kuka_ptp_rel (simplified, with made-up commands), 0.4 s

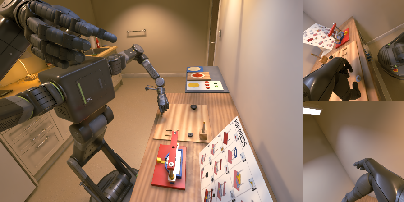R joints 116 54 -62 111 -132 96 -59, 489 -271 686, 85 35 -39, 45 -88 19, 96, tips 15 -12 123, 21 106 124, 4 106 125, -13 107 122, -28 104 102. L joints 83 102 -128 113 123 -29 -82, 219 400 40, 0 -1 -100, -54 84 0, 19, tips 17 -23 106, 17 -70 108, 6 -44 74, -10 -40 66, -22 -39 59. Torso joints 382. Base. Camera 693 -460 716, -47 73 -50, 87 49 -10

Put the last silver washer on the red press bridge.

R: PTP_REL {A1 0.05, A2 0.04, A3 0.04, A4 0.04, A5 0.05, A6 0.05, A7 -0.02}
L: PTP_REL {A1 -6.96, A2 -5.34, A3 0.75, A4 -3.03, A5 9.69, A6 5.99, A7 -9.69}
L: GRIP(18.8)
